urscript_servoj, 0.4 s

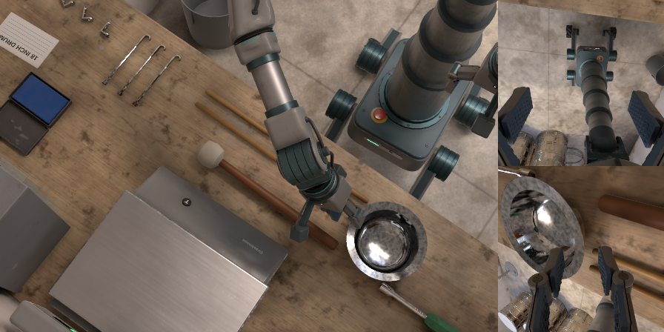R joints 89 22 -105 76 -64 54 -141, 553 5 82, -4 49 -87, 7 -87 -49, 36. L joints 116 33 -81 110 118 -103 82, 371 96 372, 0 0 -100, 0 -100 0, 96. Torso joints 426. Camera 915 1 1403, -25 -15 -96, -52 85 1
servoj([1.5539, 0.3769, -1.8282, 1.3183, -1.1192, 0.9387, -2.4668]) # right
rq_move(158) # right
servoj([2.0215, 0.5769, -1.4164, 1.9213, 2.0600, -1.7961, 1.4293]) # left
rq_move(0) # left
set_torso([0.426])

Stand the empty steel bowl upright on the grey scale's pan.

servoj([1.4778, 0.3079, -1.8391, 1.2521, -1.1560, 0.8785, -2.4758]) # right
rq_move(171) # right
